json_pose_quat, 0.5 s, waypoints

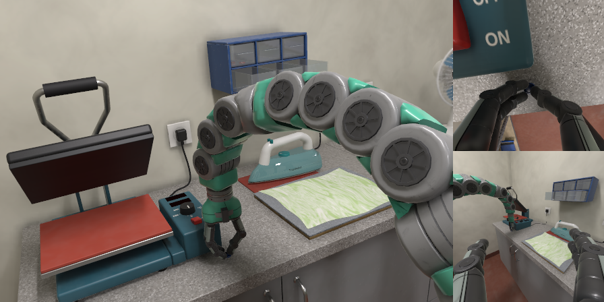R 314 -297 301, 77 64 -7, 64 -76 5, 126, tips 0 -75 146, 12 74 147, -12 74 147. L 696 252 37, 1 0 -100, -37 -93 0, 2, tips 0 11 145, 12 -8 146, -12 -8 146. Camera 53 656 576, 78 -52 -35, -58 -81 -9
{"right": {"position": [0.314, -0.297, 0.301], "rotation": [0.215, -0.681, -0.267, -0.647], "gripper": 0.126, "thumb": [0.000, -0.075, 0.146], "index": [0.012, 0.074, 0.147], "middle": [-0.012, 0.074, 0.147]}, "left": {"position": [0.696, 0.252, 0.037], "rotation": [0.002, -0.982, 0.188, -0.004], "gripper": 0.002, "thumb": [0.000, 0.011, 0.145], "index": [0.012, -0.008, 0.146], "middle": [-0.012, -0.008, 0.146]}}

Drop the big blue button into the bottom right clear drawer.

{"left": {"position": [0.697, 0.247, 0.119], "rotation": [0.034, -0.969, 0.191, -0.154], "gripper": 0.000, "thumb": [0.000, 0.005, 0.143], "index": [0.012, -0.004, 0.144], "middle": [-0.012, -0.004, 0.144]}}
